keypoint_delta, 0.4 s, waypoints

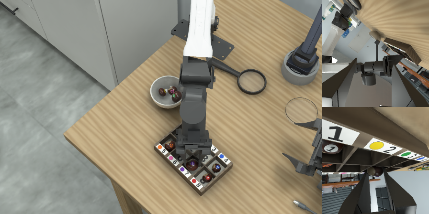R 34 1054 457, -4 71 -71, 100 1 -5, 31. L 275 976 475, -79 27 55, -39 48 -79, 75. Camera 1093, -4 86 51, 100 4 0

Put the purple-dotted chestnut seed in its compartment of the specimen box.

R501501499494501502503502502 L500500500
